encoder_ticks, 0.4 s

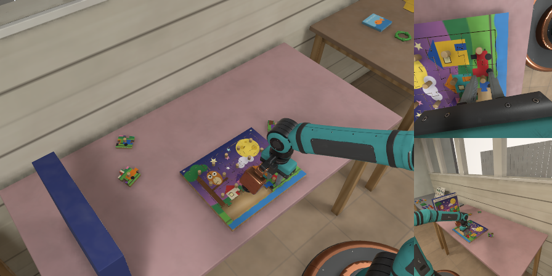R joints -21 -8 127 0 61 -84, 496 166 28, 0 0 -100, -96 -27 0, 26. Camera -29 746 1099, 56 -33 -76, -51 -86 0
1810,1954,3491,2047,2744,1087,26

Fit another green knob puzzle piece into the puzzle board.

1798,1965,3438,2047,2786,1105,26
